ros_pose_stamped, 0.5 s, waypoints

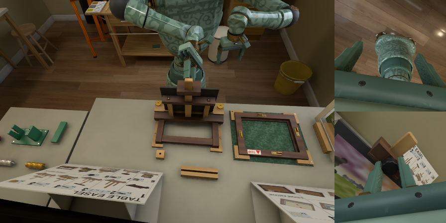R 640 -122 1119, 95 -27 -17, 2 -50 86, 28. L 398 137 964, 0 0 -100, -1 -100 0, 97. Base. Camera 1097 -232 1584, -58 2 -81, 15 99 -8
right_pose: {position: {x: 0.6396, y: -0.1217, z: 1.1185}, orientation: {x: 0.705, y: 0.297, z: 0.504, w: 0.401}}
right_gripper: {position: 0.0285}
left_pose: {position: {x: 0.3983, y: 0.1372, z: 0.9642}, orientation: {x: 1.000, y: -0.007, z: -0.001, w: 0.001}}
left_gripper: {position: 0.0972}
base: {forward: 0.0000, left: 0.0000, turn_left: 0.000}

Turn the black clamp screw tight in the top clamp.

right_pose: {position: {x: 0.6391, y: -0.1214, z: 1.1187}, orientation: {x: 0.756, y: -0.115, z: 0.640, w: 0.078}}
right_gripper: {position: 0.0225}
left_pose: {position: {x: 0.3984, y: 0.1370, z: 0.9641}, orientation: {x: 1.000, y: -0.007, z: -0.001, w: 0.001}}
base: {forward: -0.0001, left: 0.0002, turn_left: 0.000}
